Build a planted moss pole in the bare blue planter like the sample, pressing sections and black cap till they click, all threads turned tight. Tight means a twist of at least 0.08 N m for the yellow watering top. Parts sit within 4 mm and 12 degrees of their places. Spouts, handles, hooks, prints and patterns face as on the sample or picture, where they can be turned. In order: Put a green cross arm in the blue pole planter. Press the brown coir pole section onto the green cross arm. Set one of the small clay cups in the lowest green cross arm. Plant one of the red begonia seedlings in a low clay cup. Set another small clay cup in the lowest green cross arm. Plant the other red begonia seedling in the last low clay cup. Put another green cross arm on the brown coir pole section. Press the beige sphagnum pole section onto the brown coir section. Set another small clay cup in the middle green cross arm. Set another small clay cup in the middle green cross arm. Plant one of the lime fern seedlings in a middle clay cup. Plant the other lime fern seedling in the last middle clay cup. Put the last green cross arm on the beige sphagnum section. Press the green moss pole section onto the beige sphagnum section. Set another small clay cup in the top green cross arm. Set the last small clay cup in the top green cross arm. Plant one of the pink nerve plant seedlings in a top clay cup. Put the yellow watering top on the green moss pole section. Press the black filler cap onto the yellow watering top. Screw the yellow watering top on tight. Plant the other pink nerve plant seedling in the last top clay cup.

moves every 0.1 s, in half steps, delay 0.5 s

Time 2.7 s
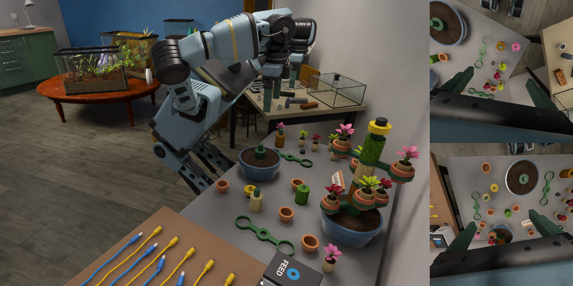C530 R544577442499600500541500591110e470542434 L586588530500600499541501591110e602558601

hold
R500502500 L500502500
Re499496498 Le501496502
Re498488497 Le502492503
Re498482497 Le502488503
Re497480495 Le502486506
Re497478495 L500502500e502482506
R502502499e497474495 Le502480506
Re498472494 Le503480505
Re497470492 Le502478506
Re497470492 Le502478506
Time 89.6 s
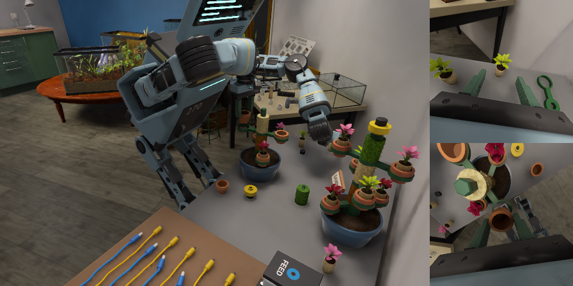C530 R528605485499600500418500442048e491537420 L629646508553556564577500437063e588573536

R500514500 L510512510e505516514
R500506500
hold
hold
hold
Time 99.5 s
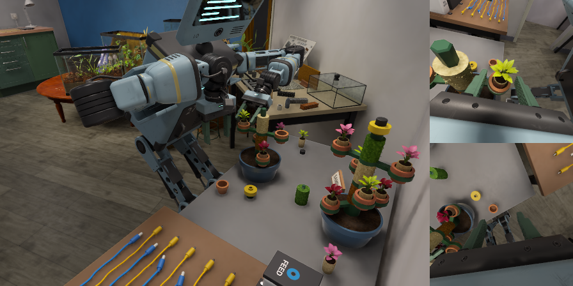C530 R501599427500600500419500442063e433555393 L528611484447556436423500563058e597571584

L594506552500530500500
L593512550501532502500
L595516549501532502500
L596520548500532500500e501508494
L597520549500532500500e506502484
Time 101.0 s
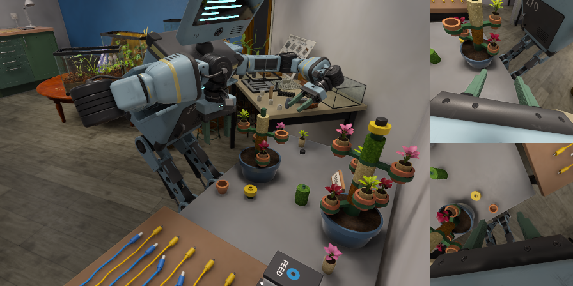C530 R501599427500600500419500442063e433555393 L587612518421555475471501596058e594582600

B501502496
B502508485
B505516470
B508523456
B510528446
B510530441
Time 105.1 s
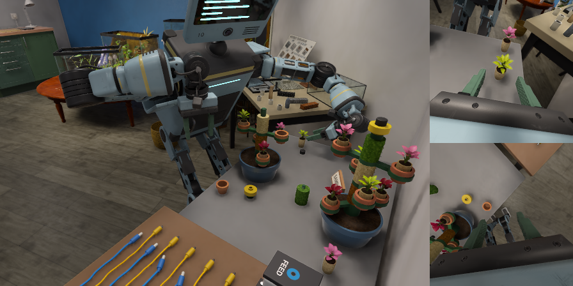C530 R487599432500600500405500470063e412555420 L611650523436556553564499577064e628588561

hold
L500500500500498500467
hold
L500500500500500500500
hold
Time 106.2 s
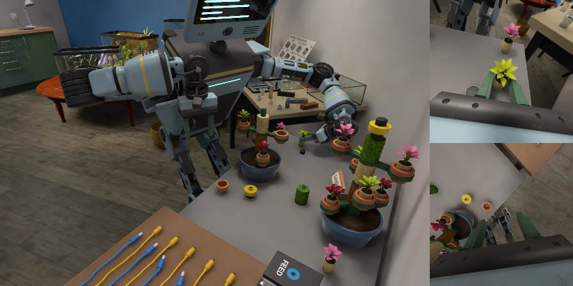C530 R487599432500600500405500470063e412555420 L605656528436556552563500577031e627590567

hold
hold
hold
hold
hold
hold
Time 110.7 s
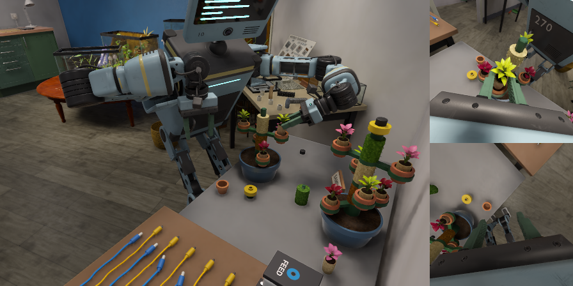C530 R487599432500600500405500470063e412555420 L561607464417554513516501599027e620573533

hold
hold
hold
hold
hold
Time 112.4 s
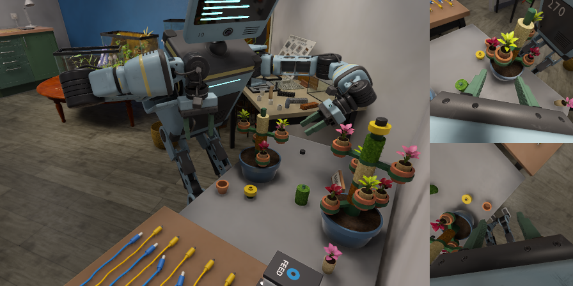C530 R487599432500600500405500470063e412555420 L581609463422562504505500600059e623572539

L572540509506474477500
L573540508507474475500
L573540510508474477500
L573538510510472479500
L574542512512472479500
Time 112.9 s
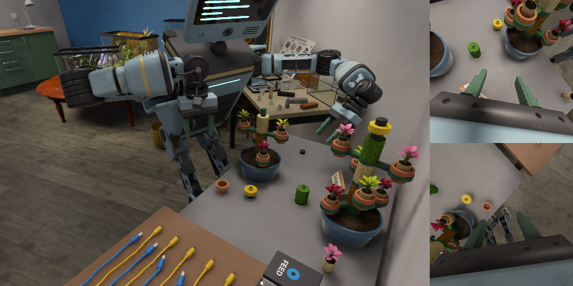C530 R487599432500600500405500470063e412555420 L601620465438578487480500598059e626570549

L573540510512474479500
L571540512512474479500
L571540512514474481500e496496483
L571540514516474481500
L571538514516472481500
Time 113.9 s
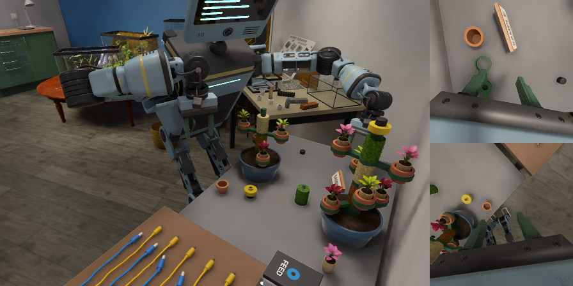C530 R487599432500600500405500470063e412555420 L642643471484598486433500574064e626569549

hold
L500498500
hold
L500504500
L499520503
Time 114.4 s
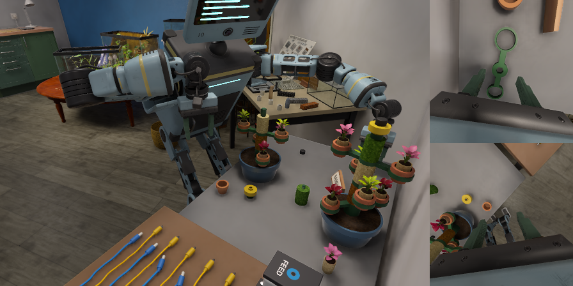C530 R487599432500600500405500470063e412555420 L659652475499600499418500557064e624574540

L498540504
L498550504
L498552501
L500542500
L500530500
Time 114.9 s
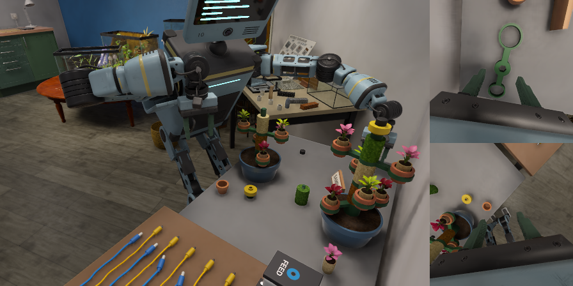C530 R487599432500600500405500470063e412555420 L660653475500600500417500556064e623574539

L500516500
hold
hold
L500500500501500502472
L500500500
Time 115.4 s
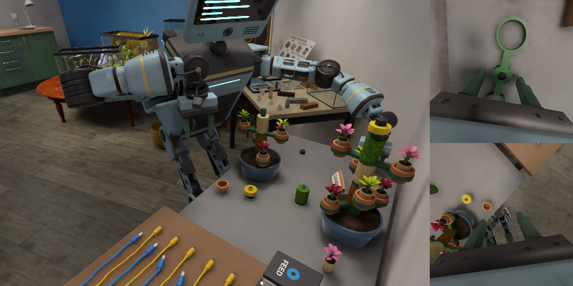C530 R487599432500600500405500470063e412555420 L659665476500600500417500556064e623581537

hold
hold
hold
hold
L500470500
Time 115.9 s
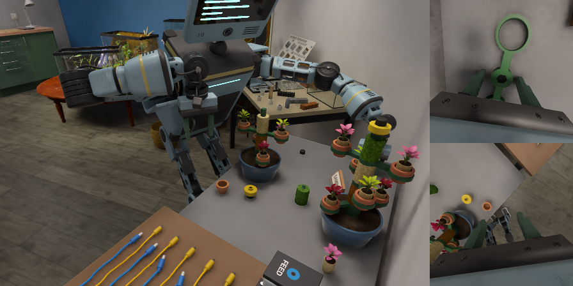C530 R487599432500600500405500470063e412555420 L659667476500600500417500556062e622583537

L496438501
L487412502498504501500e511438526
L477402501500510500500
L463398503500510500500
L452402504501510502500
L442408504501510502500
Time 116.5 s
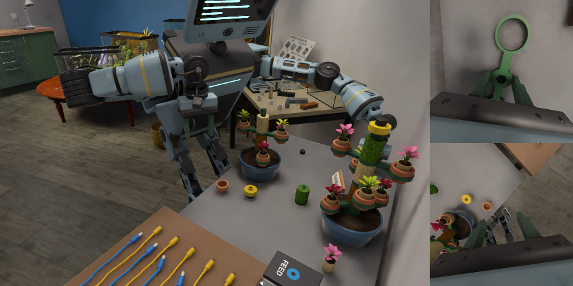C530 R487599432500600500405500470063e412555420 L659665476500600500417499556044e622581537

L435416504500510500500
L427422504500510500500
L421426506501510502500e493454522
L416430505501510502500e494464519
L411434505501510502500e496476515
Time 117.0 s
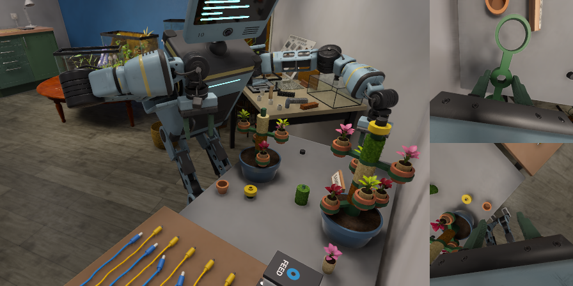C530 R487599432500600500405500470063e412555420 L652639476500600500422500562044e625565546

L410440506501510502500e495480511
L410442506501510502500e492472506
L407446506501510502500e493480500
L404446505500510500500e494486495
L402452507500510500500
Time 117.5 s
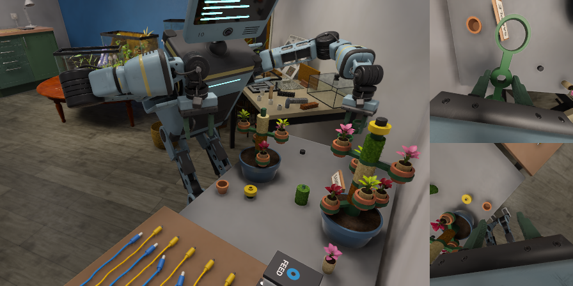C530 R487599432500600500405500470063e412555420 L634620478500600500427500569044e624553554

L401452505500510500500e488480479
L401456505501510502500e488486472
L400460506501510502500
L400462506501510502500e483482465
L398462507500510500500e479484456
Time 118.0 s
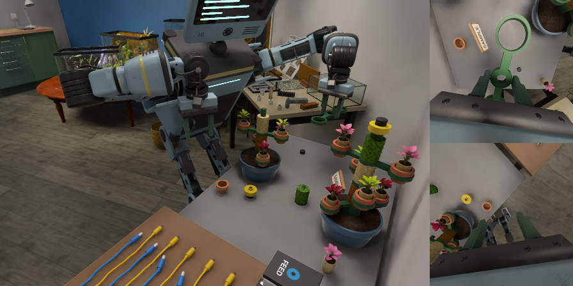C530 R487599432500600500405500470063e412555420 L609603479500600500434500575044e622547555

L398466507500508500500e472474456
L395472507501510502500
L395478507501510502500e465480446
L402488507500510500500e467492442
L426506505500508500500
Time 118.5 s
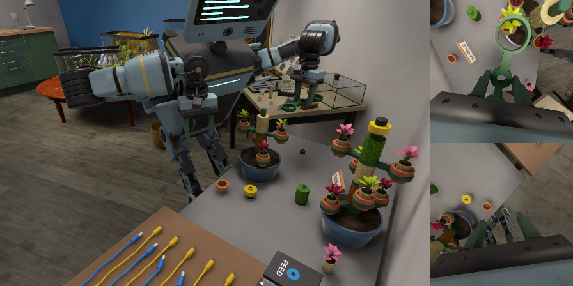C530 R487599432500600500405500470063e412555420 L579590481500600500442500582044e618542548

L452520504
L477516501499502503500
L494506499
hold
hold
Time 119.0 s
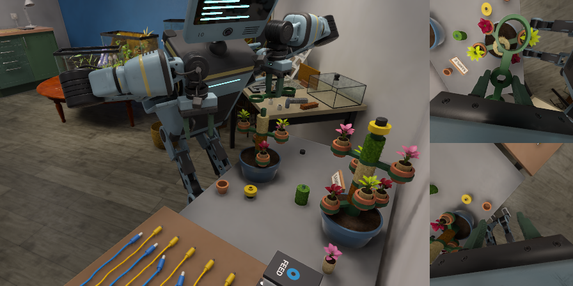C530 R487599432500600500405500470063e412555420 L554584483500600500449500586044e609536533

L500504476
L500508454
L499514452
L499520467
L500522483497500499500
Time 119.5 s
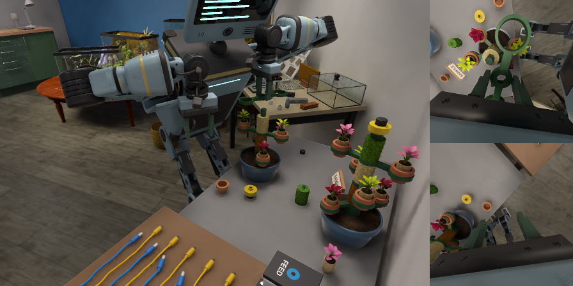C530 R487599432500600500405500470063e412555420 L545586484500600500452500588044e607536529

L499520496
L500518500
L501516502
L500510500
L500504500
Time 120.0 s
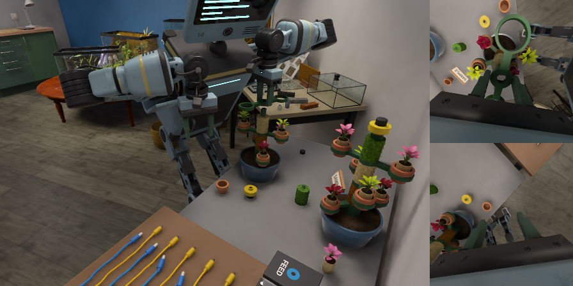C530 R487599432500600500405500470063e412555420 L545589475500600500452499588044e604539524

hold
hold
L500512500
L500522500
L500526500
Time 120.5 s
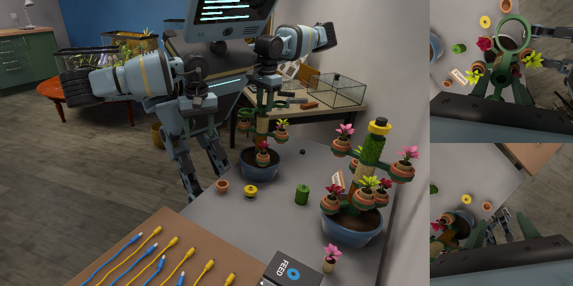C530 R487599432500600500405500470063e412555420 L545594474500600499452501588044e605541523

L500524500
L500516500
L500508500500500500514
hold
hold
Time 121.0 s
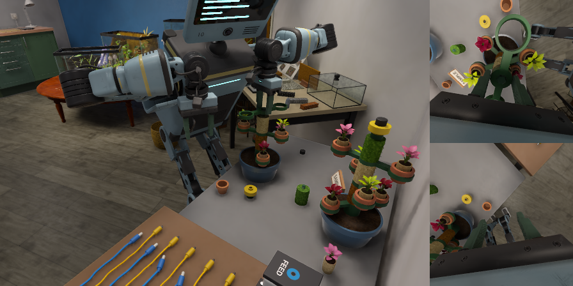C530 R487599432500600500405500470063e412555420 L545596474500600499452501588044e605542522

hold
hold
hold
R510514508500494500500 L506472501e497482509
R521532517500488500500 L514444503e500472522
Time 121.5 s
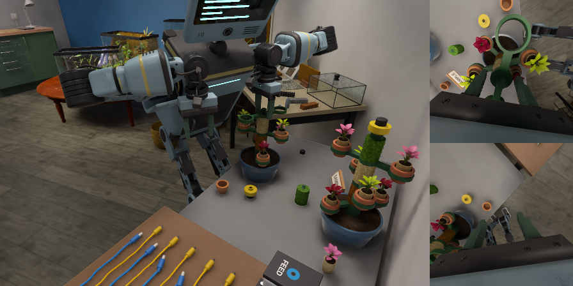C530 R487599432500600500405500470063e412555420 L545600474500600499452501588058e606544522

R526552521500476500500 L544438504498494504500e518482541
R526564521500468500500 L574450505497490507500
R525570519500464500500 L595472500497488507500
R525570519500464500506 L599496492496488505500
R524570517500464500500 L595522478495488506500
R522572518500462500500e537524487 L585542465495488506505
R522572518500462500500e538524488 L570560454497488507500e518540505
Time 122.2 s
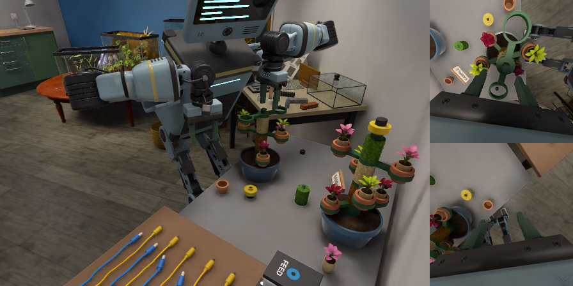C530 R491607435500600500409500458063e416556418 L551589475498600498450501586058e607540526

R522570518500464500500e540528487 L553570446496488505500e508538487
R524570517500464500500e541530489 L536576439493488505500e504542478
R522570518500464500500e540532492 L522582436493488505500e497542468
R520560515499470498500e534528493 L511584434495488506500
R515548511499476498500 L502584433495488506500
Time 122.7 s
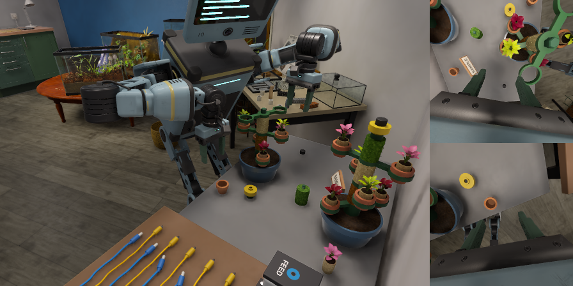C530 R497625440500600500427500432069e426563414 L574592471493600494441500581063e618549539

R509526506500486500500 L491582431492490506500
L485582433492490506500
R500500500 L482578435493488505500
L481572438493488505500
L481558448493492505500
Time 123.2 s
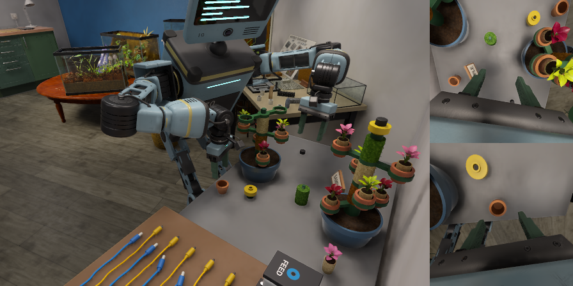C530 R504645445500600500455500411069e437571411 L584615453487599489431499573063e618560532

L483544461495494503500
L490522478
hold
hold
hold
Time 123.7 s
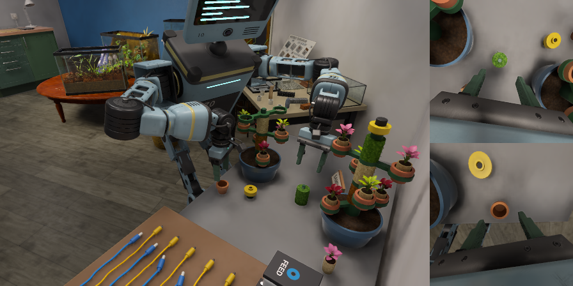C530 R504647445500600500458500409069e439573411 L580636436484597482424499566063e613573520

L499528498498498501500
L496558498498496501500
L495578496e489534488
L494576492
L494562495
L495544496
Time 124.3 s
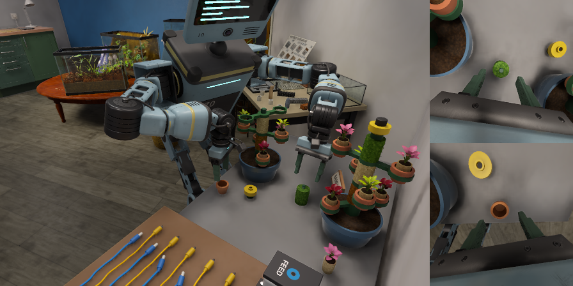C530 R504647445500600500458500409069e439573411 L579640432483597481423500564063e610577516

L499522498
hold
hold
L500498500500500500465
hold
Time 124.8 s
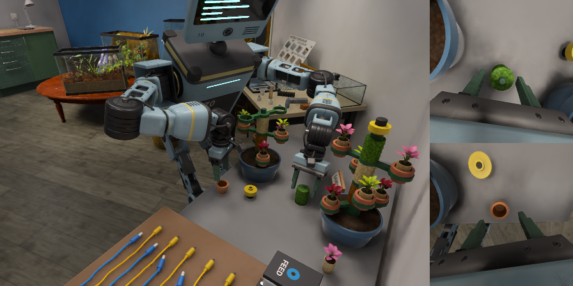C530 R504647445500600500458500409069e439572411 L577658430483596480422499563063e607585513

hold
hold
hold
hold
L501472502
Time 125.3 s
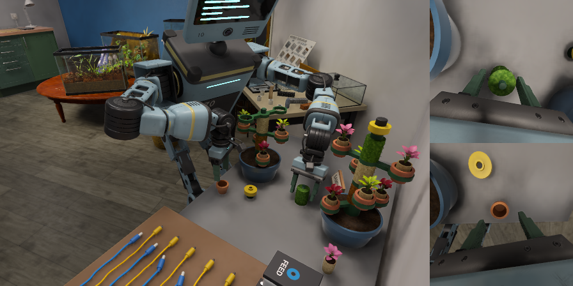C530 R504647445500600500458500409069e439572411 L577661430483596480422500563061e607587513

L502442503
L503416508
L502406513
L501398516
L501398519
L499398520e510444518
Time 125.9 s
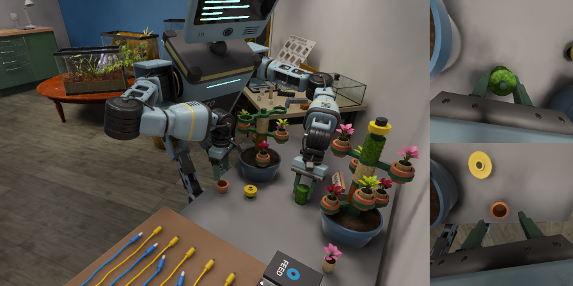C530 R504647445500600500458500409069e439572411 L577658430483596480422500563043e607586513

L496398522e508442519
L492400527e506446520
L490404531e505450521
L486404536500502500500
L482410544
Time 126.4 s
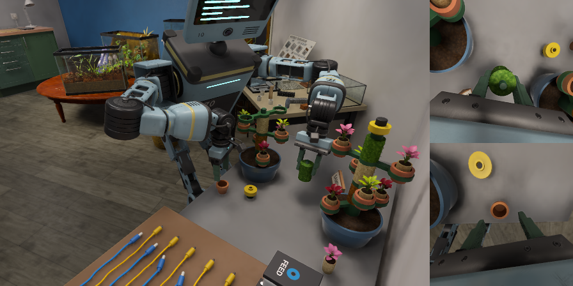C530 R504647445500600500458500409069e439572411 L578636433483596479422500563043e612573518

L475410549
L471422557
L462432565
L457440571e505460538
L452454575502500499500e503464537
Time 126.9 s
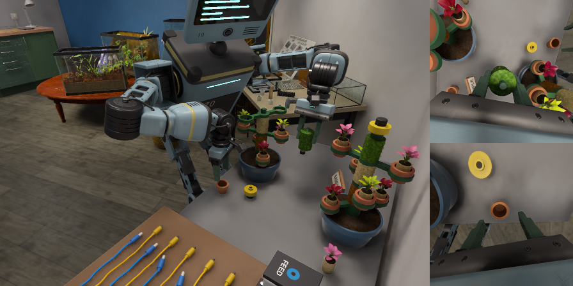C530 R504647445500600500458500409069e439573411 L576609441483596479422500563043e614559524

L454464573e501468533
L462476561
L470482545
L484492523
L495498506
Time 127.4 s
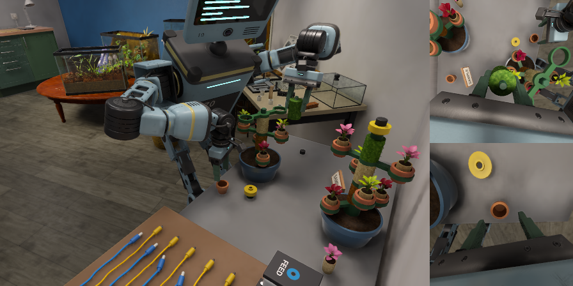C530 R504647445500600500458500409069e439572411 L566586458483596479423500563043e615547534

hold
hold
R502520503502500499500 L478502503
R505540504 L456504506
R502550503 L446508506
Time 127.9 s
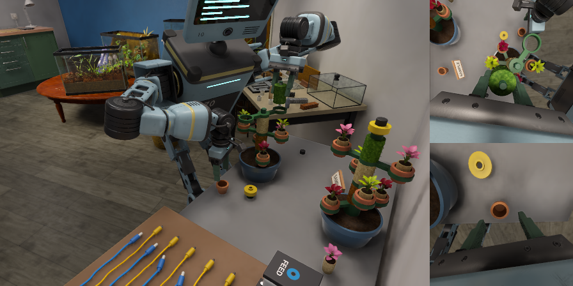C530 R504647445500600500458500409069e439572411 L557579472484597480423501563043e616542540

R501550502 L450512508499500503500
R501542502 L466518507
R500530500500500500477 L483522504
R500518500 L496520501
R500506500 L499518498
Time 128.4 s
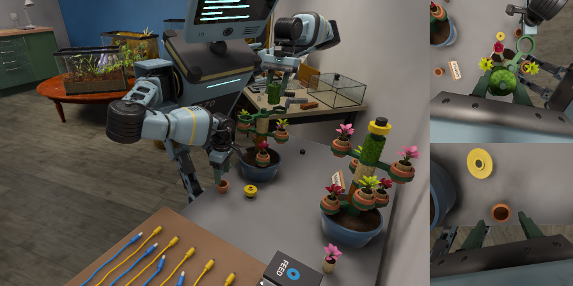C530 R505651446500600501458501409069e440575410 L553580473484597480423500563043e614541538

L500516500
L500514500
L500508500
hold
hold
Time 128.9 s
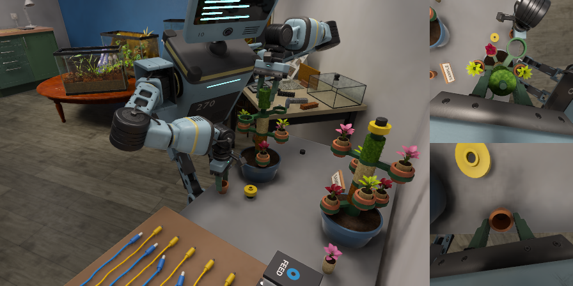C530 R505661446500600501458501409049e442581411 L545584474483596480423500563043e613541535

hold
L500508500
L500516500e500500500
L500522500
L500520500
L499520498
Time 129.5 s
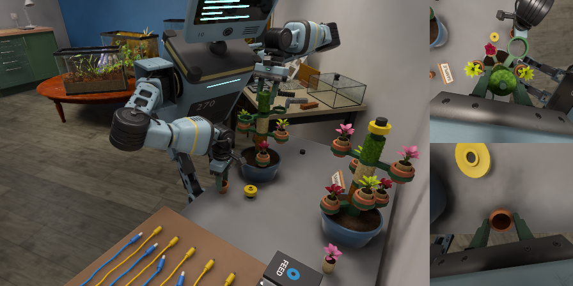C530 R505661446500600501458501409048e442581410 L545587474483596480423499563043e613543534

L499528498
L499532498
L499534498
L499536498
L499534498
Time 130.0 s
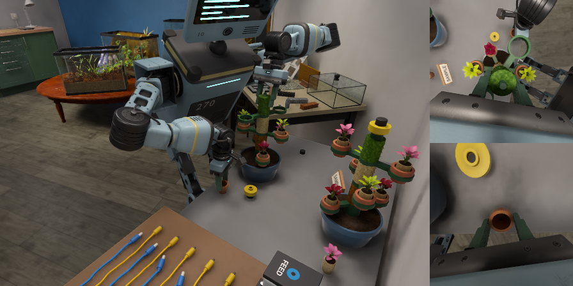C530 R505661446500600501458501409048e442581411 L545590474483596479423500563043e613543534

L501526497
L500516500
hold
L500514500
hold
hold
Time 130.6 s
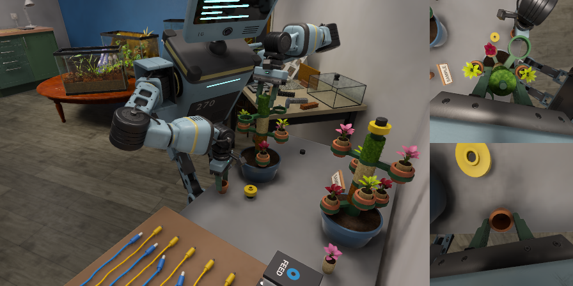C530 R505661446500600501458501409048e442581411 L544590474483596478422500563043e614543534

L500506500
L501498502
L501496502
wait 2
L501496502502502499515
hold
L500498500
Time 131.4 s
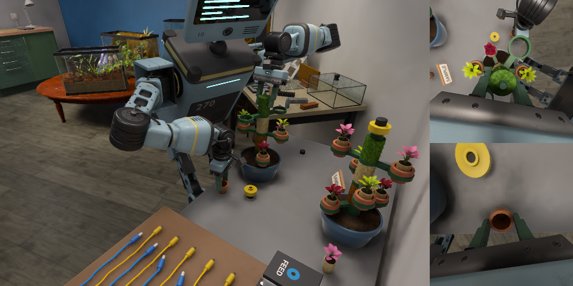C530 R505661446500600501458501409048e442581411 L545590474483596479422500563043e614543534

hold
hold
hold
R497472507 L500472500
R493444517 L506442498
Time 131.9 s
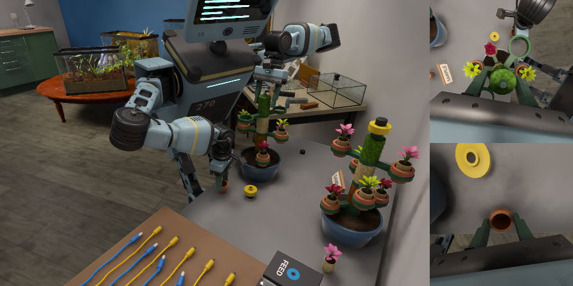C530 R505661446500600501458501409048e442581411 L545590474483596479423500564058e614543534

R487424534e496456501 L528428491500496500500e495472521
R484414550e503450501 L555434481500492500500
R487408555e511450502 L582458475498490501500
R490408553e515446504 L598486469498488501500e513512518
R494406551e520440508 L604510467498488501500e524530525
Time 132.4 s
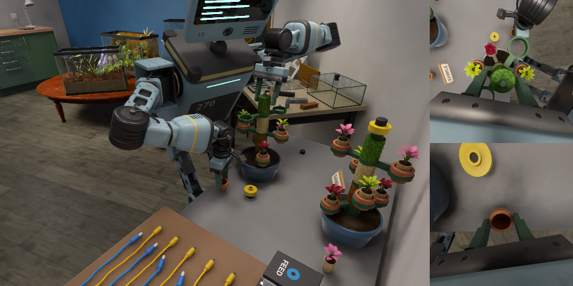C530 R505657447500600501458501409048e441580410 L545586474483596480423500564058e613542534

R499402547e522432511 L599524468498488501500
R507402541 L598536469497488499500
R512400535 L596542470497486499500
R518398529 L594550471497486499500
R524398525e521438524 L589554470497488499511
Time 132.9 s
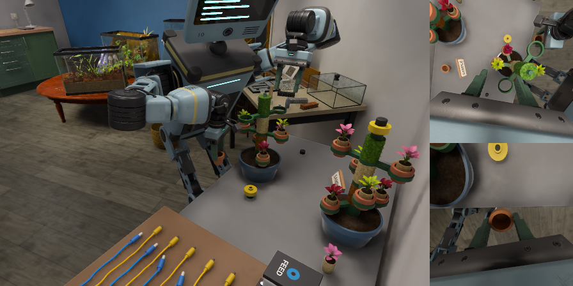C530 R501633460500600500458500409048e442567411 L564575468484596478418499557058e615540541

R534400518e523440526 L586560473497488499500
R543402509e527450525 L582564475498488501500
R552408498e531458524 L581568473498488501500
R562420488e539466524 L579572474497486499500
R573450476e543484516 L575574475497486499500
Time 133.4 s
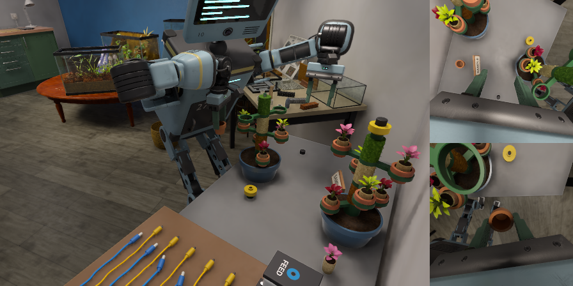C530 R504606470500600500458500409048e448549415 L590586460486596474412500547058e621550545

R573482469 L572576477497488499500
R551518475 L569578477497488499500
R523538487 L567582478497488499500
R507530495499500498500 L563584478497488499500
L560586481497488499500
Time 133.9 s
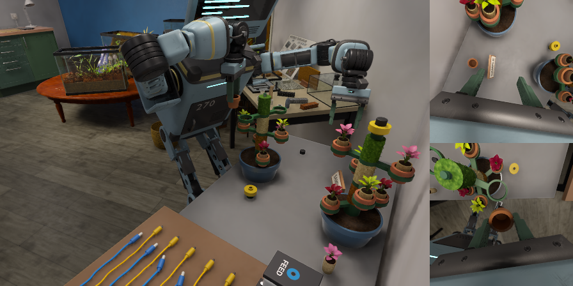C530 R518581470500600501459501409048e456536422 L612604453488595471407500536069e623560545

L554588482497488499500e493538476
L549586486497488499500
L534570489497490499500
L520554494497492499500
L507528495
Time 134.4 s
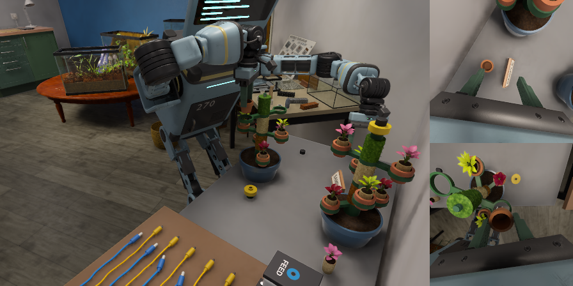C530 R527586465500600501458500409048e464539422 L631626447491595469403499525069e624571541

hold
L500500500
hold
R500504500 L501504502
R500518500 L500520500
